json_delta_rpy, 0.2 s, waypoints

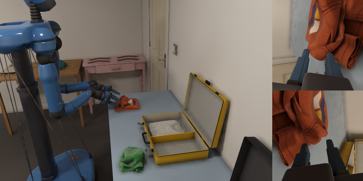R 499 -13 68, 87 -6 -50, 49 -7 87, 35. L 515 116 70, 84 -20 -50, -49 8 -87, 33. Base. Camera 297 -1536 831, 21 89 -40, 97 -24 -4

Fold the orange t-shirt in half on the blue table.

{"right": {"position": {"x": -11.4, "y": 1.6, "z": 7.0}, "rotation": {"roll": 0.1, "pitch": 0.3, "yaw": -0.1}}, "left": {"position": {"x": -12.2, "y": 2.1, "z": 7.0}, "rotation": {"roll": 0.0, "pitch": 0.2, "yaw": 0.0}, "grip": 0.38}, "base": {"forward": 0.4, "left": -0.1, "turn_left": 0.0}}
